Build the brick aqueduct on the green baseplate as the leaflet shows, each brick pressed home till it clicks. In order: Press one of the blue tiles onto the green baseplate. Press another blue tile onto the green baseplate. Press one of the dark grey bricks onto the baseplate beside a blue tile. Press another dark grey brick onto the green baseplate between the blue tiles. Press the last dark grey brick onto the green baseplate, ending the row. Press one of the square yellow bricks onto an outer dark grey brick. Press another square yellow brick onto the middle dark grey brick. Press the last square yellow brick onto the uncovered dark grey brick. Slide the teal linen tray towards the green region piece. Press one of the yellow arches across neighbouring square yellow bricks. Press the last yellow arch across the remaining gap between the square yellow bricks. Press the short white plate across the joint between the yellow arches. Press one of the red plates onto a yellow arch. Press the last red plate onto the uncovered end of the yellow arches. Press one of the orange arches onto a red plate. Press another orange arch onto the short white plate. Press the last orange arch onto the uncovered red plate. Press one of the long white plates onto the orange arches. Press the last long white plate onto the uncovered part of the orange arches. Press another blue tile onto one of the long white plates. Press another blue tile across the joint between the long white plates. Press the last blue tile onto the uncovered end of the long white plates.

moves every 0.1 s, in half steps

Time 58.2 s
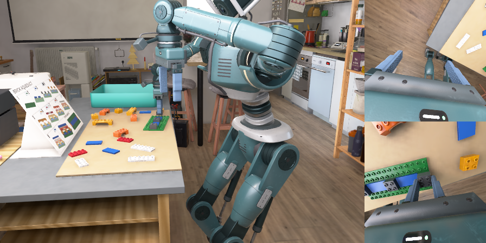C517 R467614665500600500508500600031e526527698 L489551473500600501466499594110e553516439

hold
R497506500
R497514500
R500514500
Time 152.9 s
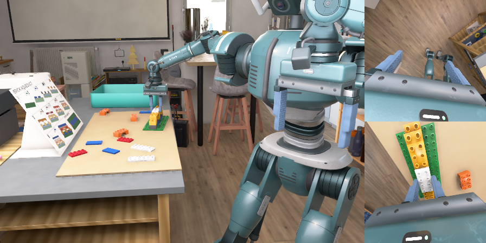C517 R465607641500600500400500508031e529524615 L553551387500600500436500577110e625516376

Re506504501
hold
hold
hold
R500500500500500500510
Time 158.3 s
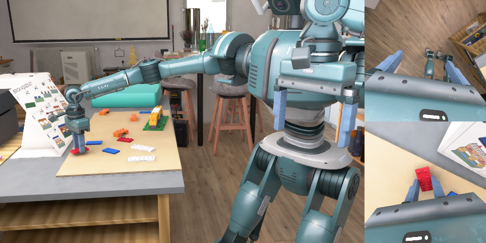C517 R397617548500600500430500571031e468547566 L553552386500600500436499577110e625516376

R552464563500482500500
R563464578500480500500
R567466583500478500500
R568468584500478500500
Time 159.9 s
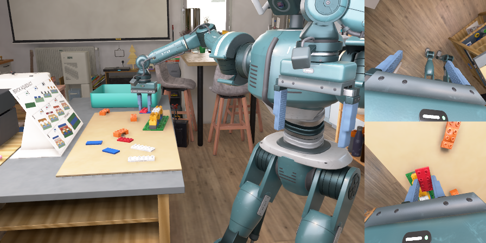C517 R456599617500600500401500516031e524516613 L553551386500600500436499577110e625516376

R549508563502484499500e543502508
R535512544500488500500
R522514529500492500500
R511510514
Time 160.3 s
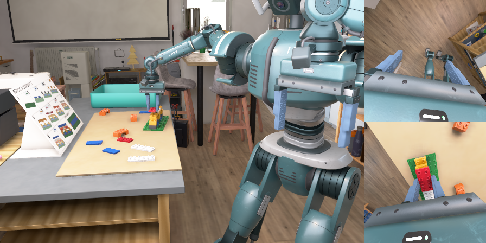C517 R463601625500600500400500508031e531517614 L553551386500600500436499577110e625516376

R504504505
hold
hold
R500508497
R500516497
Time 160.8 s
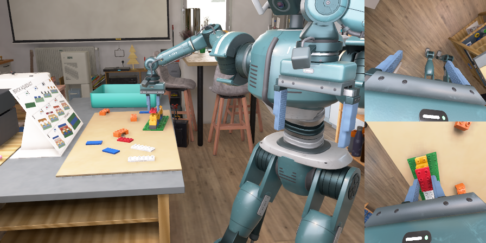C517 R463603625500600500400500508031e531517614 L553551386500600500436499577110e625516376

R500516497
R500512500
R502508503
R504504505
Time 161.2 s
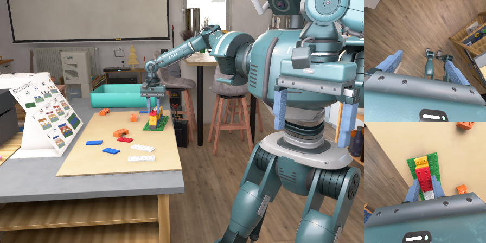C517 R463605625500600500400500508031e530518614 L553551386500600500436499577110e625516376

hold
R504502502
R500504500
R497508500
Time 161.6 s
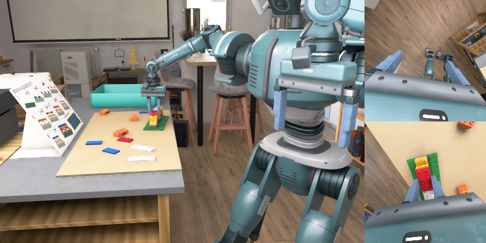C517 R464605626500600500400500508031e530518614 L553551386500600500436499577110e625516376

R497516500
R497526500
R497528500
R497522500
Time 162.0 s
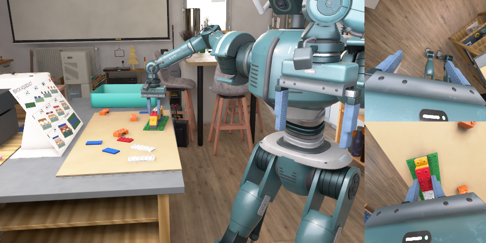C517 R464606626500600500400500508031e529518614 L553552386500600501436499577110e625516376

R497510500
R497502500
R497500500e504508502
Re504508502
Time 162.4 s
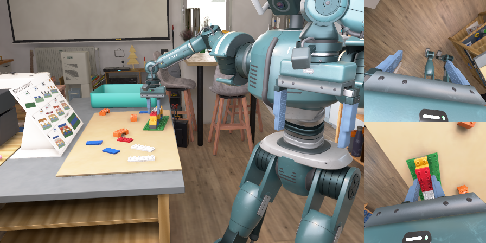C517 R463606626500600500400500509031e530518614 L553552386500600500436499577110e625516376

hold
hold
R500500500500498500510
R500500500500498500509
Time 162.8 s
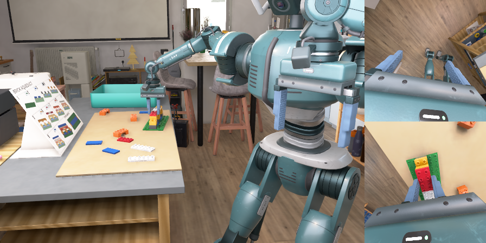C517 R463606626500600500400500508036e530519615 L553551386500600500436499577110e625516376

hold
hold
R500496500500500500504
R498482497500498500500
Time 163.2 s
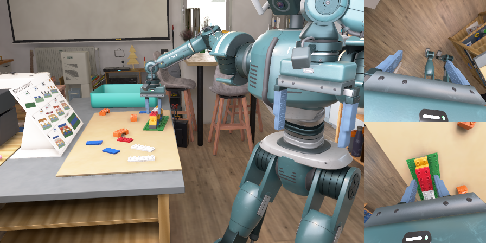C517 R463605626500600500400500508044e530519615 L553551386500600500436500577110e625516376

R496470491500492500500
R485468474500480500500
R474476459500468500500
R470488450500460500500
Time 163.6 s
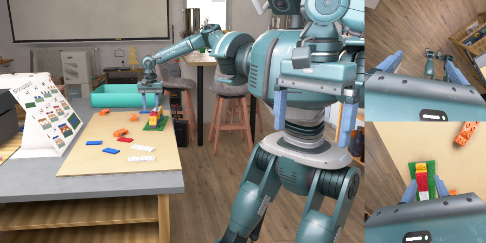C517 R459600619500600500400500491044e529517614 L553551386500600500436500577110e625516376

R469496448500460500500
R468502447500460500500
R468506447500460500500e468514497
R469508448500460500500e468518497
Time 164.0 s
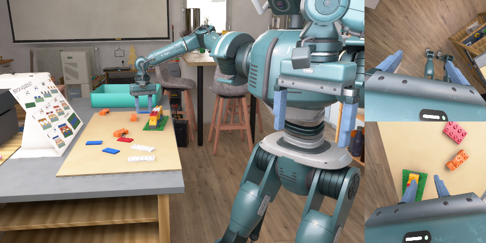C517 R453600609500600500407500462044e523518613 L553551386500600500436500577110e625516376

R469510448500462500500
R469514448500462500500
R470518450500460500500
R470520450500460500500
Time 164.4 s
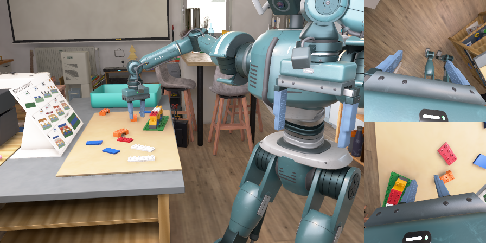C517 R445603597500600500425500434044e513521611 L553551386500600500436500577110e625516376

R469520451500460500500
R470522453500462500500
R472526453500462500500
R472530453500460500500
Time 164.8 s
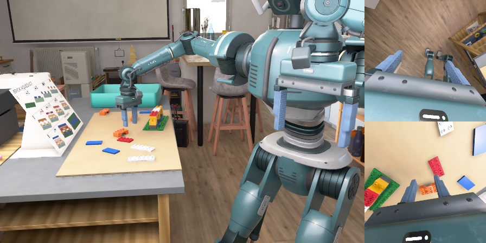C517 R440608588500600500443500418044e507524609 L553551386500600500436499577110e625516376

R475532456500462500500
R479530466498468501500
R485526476498476501500
R492514489500488500500
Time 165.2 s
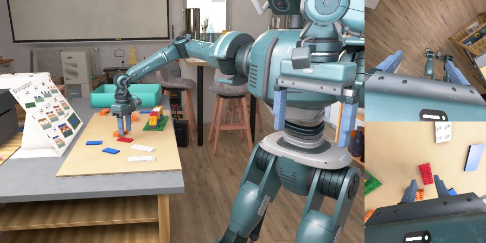C517 R435614582500600500462500408044e500527606 L553551386500600500436499577110e625516376

R496504495
hold
hold
R500518500
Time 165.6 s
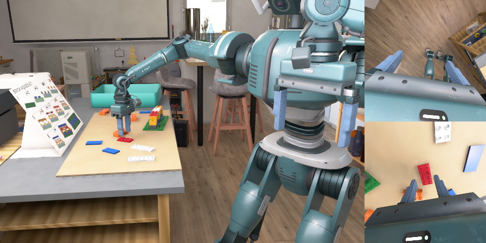C517 R435614581500600500462500407044e499527605 L553551386500600500436499577110e625516376

R499534498500502500500
R499538498
R500530500
R500516500
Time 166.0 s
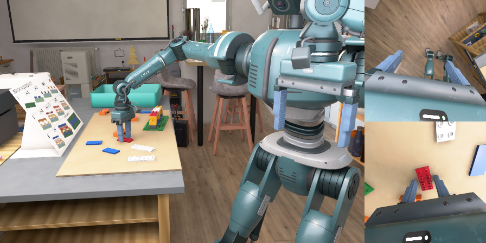C517 R435621581500600500462500408044e496529603 L553551386500600500436499577110e625516376

hold
hold
R500500500500500500460
R500500500500500500460
R500500500500500500460
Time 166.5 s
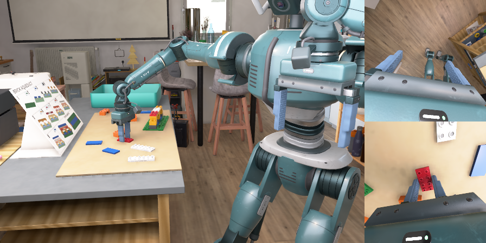C517 R435621581500600500462500408032e496529603 L553551386500600500436499577110e625516376

R500500500500500500467
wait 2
R500498500
R501484502500494500500e510502507
R502466506500488500500
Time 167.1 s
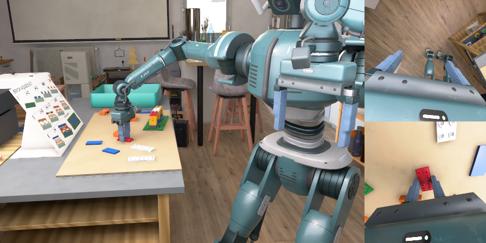C517 R435620581500600500463500407031e497529604 L553552386500600500436500577110e625516376

R507456520500476500500
R511454532500468500500
R517458542500464500500
R519462546500462500500
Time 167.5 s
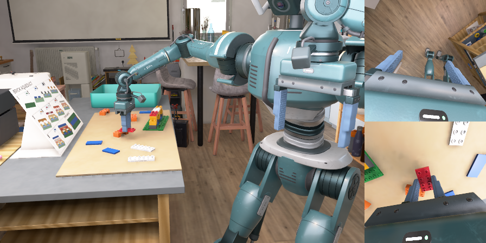C517 R437611587500600500483500401031e503526607 L553551386500600500436499577110e625516376

R520468550500462500500
R518472551500464500500
R519474553500464500500e536496515
R521476554500462500500
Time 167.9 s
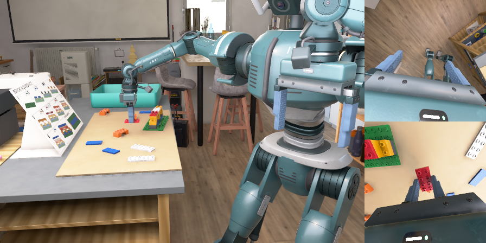C517 R442605598500600500510500400031e511524611 L553551386500600500436499577110e625516376

R522478556500462500500
R522482556502464499500
R521482554502464499500
R522482556500462500500
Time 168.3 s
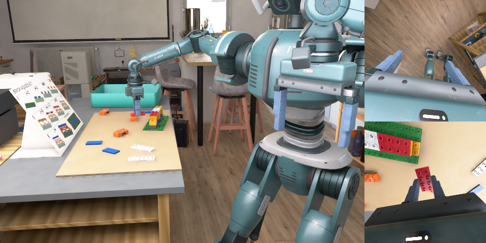C517 R447601609500600500536500407031e517522613 L553552386500600500436499577110e625516376

R522484556500462500500
R523486558500462500500
R522488556502462499500e526504505
R521488559501462502500
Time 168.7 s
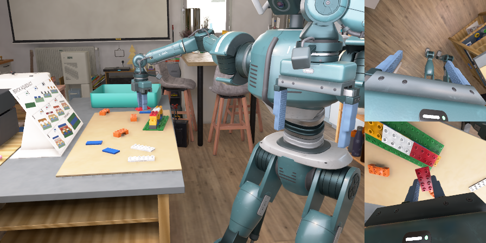C517 R451598621500600500560500420031e523522614 L553552386500600500436499577110e625516376

R521490559500464500500
R523490558500464500500
R522494556502462499500
R523496558502462499500
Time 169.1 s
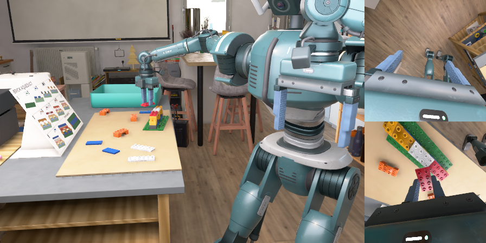C517 R456596633500600500579500439031e526522615 L553551386500600500436499577110e625516376

R523498558500462500500
R521500559501462502500
R521504559501464502500
R523510558502464499500e501518502
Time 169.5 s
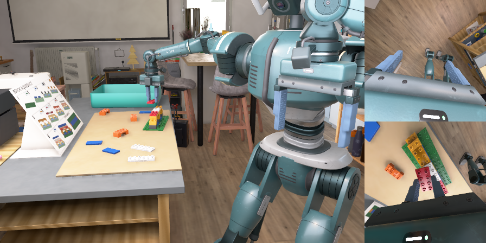C517 R461596645500600500593500462031e528524615 L553551386500600500436499577110e625516376

R522516556502462499500e497526502
R520520550502464499500
R514522539500472500500
R509522526500480500500
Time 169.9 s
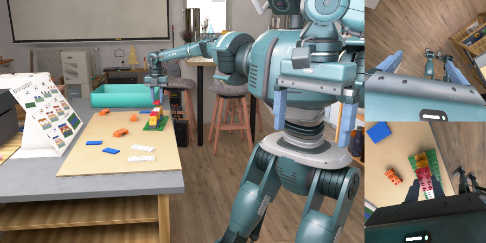C517 R466600655500600500599500486031e527529615 L553551386500600500436499577110e625516376

R505514514500488500500
hold
hold
R500500500
R500502500
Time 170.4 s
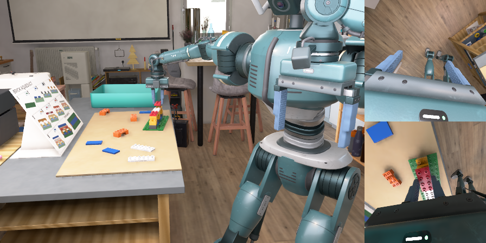C517 R466602657500600500600500491031e526530615 L553551386500600500436499577110e625516376

R500510500
R500518497500498500500
R500516497
R500512497
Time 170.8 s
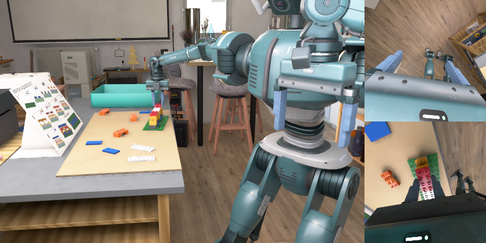C517 R466604657500600500600500492031e526531615 L553551386500600500436499577110e625516376

R499506498
R496504495
R495504496
R494504499
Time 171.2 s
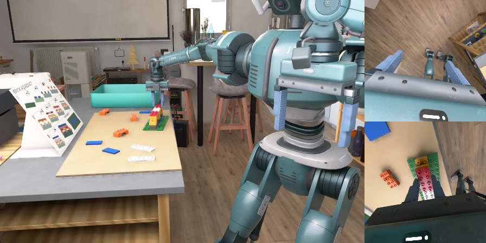C517 R466605656500600500600500492031e526531615 L553551386500600500436499577110e625516376

R498506501
R501510502
R501520502
R500530500
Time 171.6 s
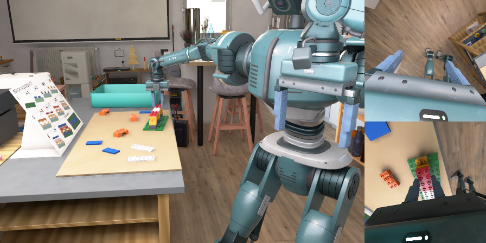C517 R466605656499600500600501492031e525532615 L553552386500600501436499577110e625516376

R500530500
hold
R501512502
R500502500
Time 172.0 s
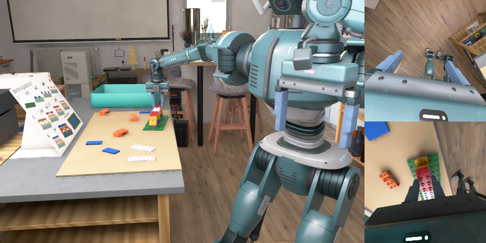C517 R466607656500600500600500492031e525532615 L553552386500600501436499577110e625516376

R500500500
hold
hold
hold
hold
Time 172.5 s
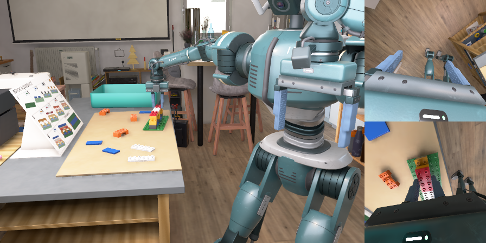C517 R466606656500600500600500492031e526532615 L553551386500600500436499577110e625516376

R500500500500500500510
R500500500500500500509
hold
hold
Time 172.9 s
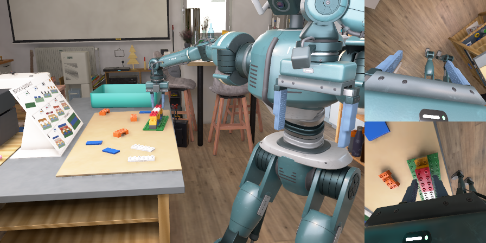C517 R466606656500600500600500492040e526532615 L553551386500600500436499577110e625516376

R500492500500500500504
R500476500
R500456500
R500436500
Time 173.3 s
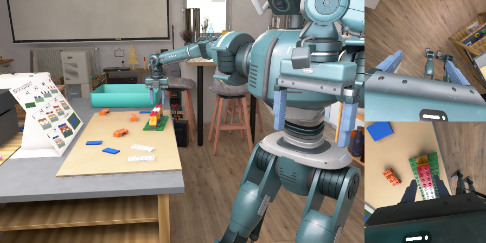C517 R466600656500600500600500492044e526529615 L553551386500600500436500577110e625516376

R502434499
R502446499
R500468500
R498486501
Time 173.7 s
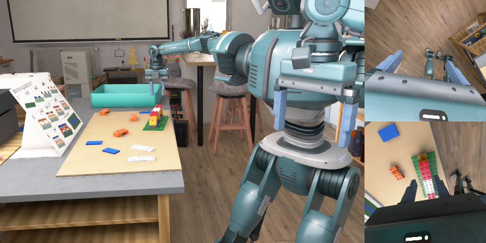C517 R466590656500600500600500492044e528524615 L553551386500600500436500577110e625516376

hold
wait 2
B500499500
B499497499
B498494498
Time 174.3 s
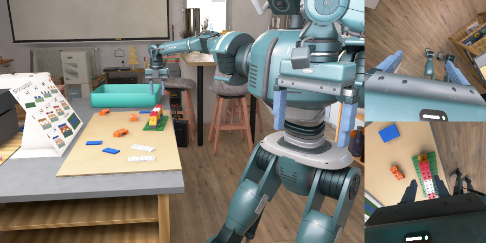C517 R466590657500600500600500492044e527524615 L552552387500600501436499577110e625516377

B497490496
B496486495
B494483494
B493480493
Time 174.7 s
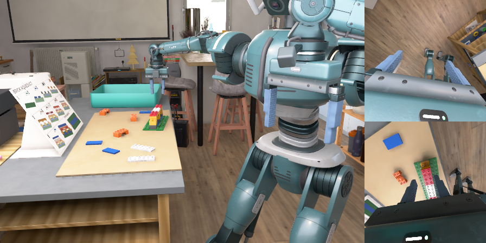C517 R466590664500600500600500491044e527524621 L549552392500600501437499577110e621516381

B493477491
B492475490
B491472490
B490470489
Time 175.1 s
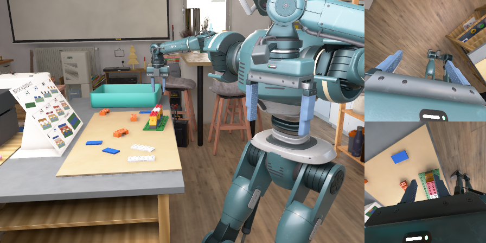C517 R466590677500600500599500488044e526524633 L541552404500600501439499579110e613516391

B489467488
B488465487
B488463487
B488462486
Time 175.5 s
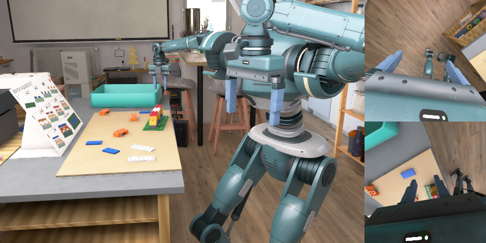C517 R467590698500600500599500484044e525524654 L531551422500600500442499582110e601516408

B487461485
B487461485
B487460485
B487460485
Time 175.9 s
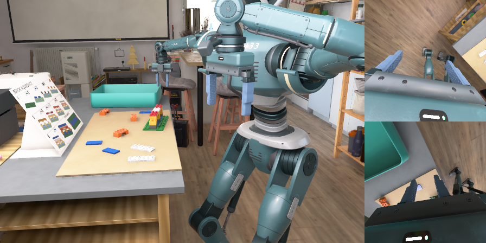C517 R469590717500600500598500480044e525524668 L522551438500600500445500584110e593516419

B486459485
B487460486
B487461486
B487462486
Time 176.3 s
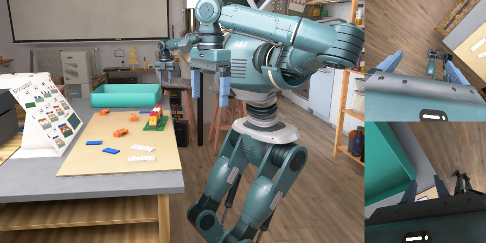C517 R472590738500600500597500476044e526524687 L513551458500600500449500586110e583516436

B488463486
B489465487
B489466487
B489468488
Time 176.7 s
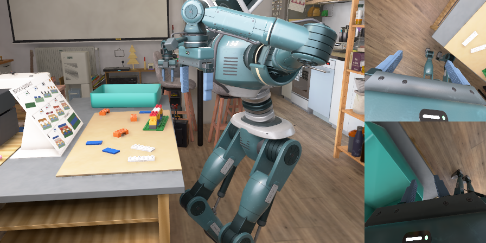C517 R475590757500600500596500472044e527524704 L505552475500600500453500588110e574516451

B490471489
B491473490
R500498497 B492476491
B493479492
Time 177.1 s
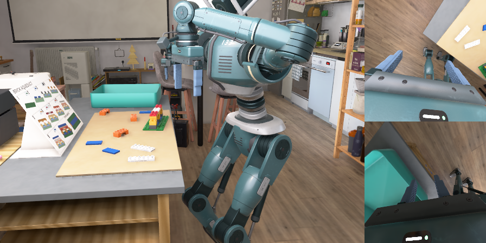C517 R479590772500600500595500469044e529524717 L500551489500600500455500589110e568516462

B495482494
B496485495
B496488496
B497492497
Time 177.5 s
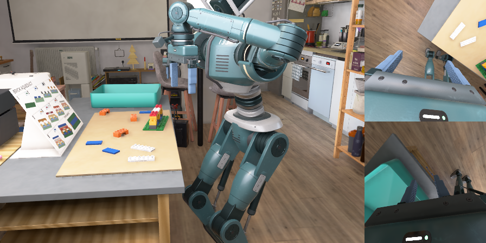C517 R480590780500600500595500468044e530524724 L497552497500600500457500590110e565516469

B498495498
hold
hold
hold
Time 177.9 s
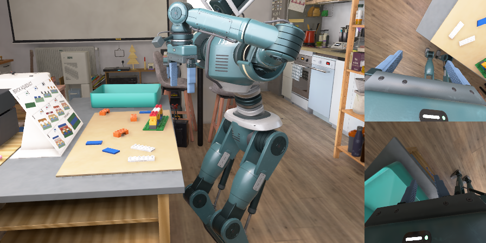C517 R481590781500600500594500467044e530524726 L497551498500600500457500590110e564516470

B498501499
B493504496
B488508494
B489507495
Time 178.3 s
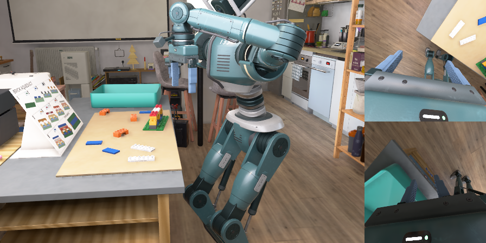C517 R485590782500600500594500466044e534524726 L499551499500600500458500591110e566516470

hold
hold
hold
hold
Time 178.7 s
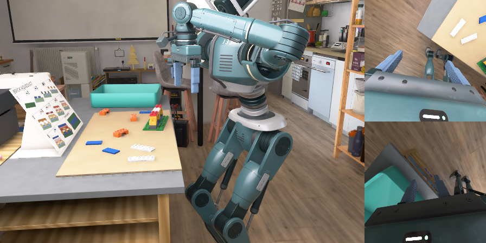C517 R487590782500600500594500466044e536524726 L500552499500600500458500591110e567516470

hold
hold
hold
R489496488
